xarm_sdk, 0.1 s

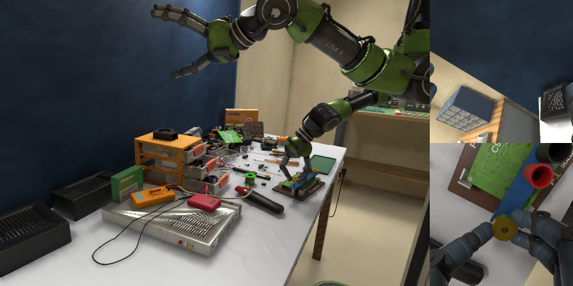R 344 21 75, -1 -1 -100, -93 -37 1, 15, tips 0 -15 144, 12 18 146, -12 16 146. L 562 444 494, 93 35 -9, 12 -54 -83, 126, tips 0 75 145, 12 -74 147, -12 -74 147. Base. Camera 170 945 475, 45 -84 -30, -87 -49 3
right.set_servo_cartesian([343.5, 21.4, 74.7, 179.5, -0.2, -68.4])
right.set_gripper_position(99)
right.move_thumb(0.0, -15.2, 144.4)
right.move_index(11.5, 17.7, 146.1)
right.move_middle(-11.5, 15.6, 145.9)
left.set_servo_cartesian([561.7, 444.3, 494.4, -96.0, -33.0, -66.0])
left.set_gripper_position(850)
left.move_thumb(0.0, 75.2, 145.4)
left.move_index(11.5, -74.1, 146.5)
left.move_middle(-11.5, -74.1, 146.5)
base.move(0.0, 0.0, 0.0)

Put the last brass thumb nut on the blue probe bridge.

right.set_servo_cartesian([342.8, 21.4, 73.6, 179.6, -0.1, -68.5])
right.set_gripper_position(3)
right.move_thumb(0.0, -4.0, 140.2)
right.move_index(11.5, 6.7, 142.1)
right.move_middle(-11.5, 6.6, 142.1)
left.set_servo_cartesian([561.6, 444.2, 494.5, -96.0, -33.0, -66.1])
